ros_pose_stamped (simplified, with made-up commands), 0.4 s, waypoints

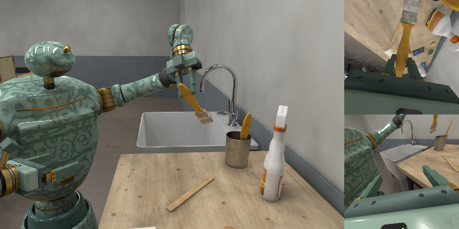R 437 -124 1030, -20 97 -16, 98 21 6, 110. L 585 243 1190, 45 -36 -82, 89 25 38, 31. Camera 1047 -358 1356, -63 72 -31, 75 66 1
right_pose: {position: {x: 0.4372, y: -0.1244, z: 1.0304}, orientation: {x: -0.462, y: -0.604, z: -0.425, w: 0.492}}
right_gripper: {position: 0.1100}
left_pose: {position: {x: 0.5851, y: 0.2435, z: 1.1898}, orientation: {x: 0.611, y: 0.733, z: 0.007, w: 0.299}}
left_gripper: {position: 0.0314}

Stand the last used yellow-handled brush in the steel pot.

left_pose: {position: {x: 0.6316, y: 0.3392, z: 1.2210}, orientation: {x: 0.431, y: 0.810, z: -0.060, w: 0.394}}
left_gripper: {position: 0.0000}
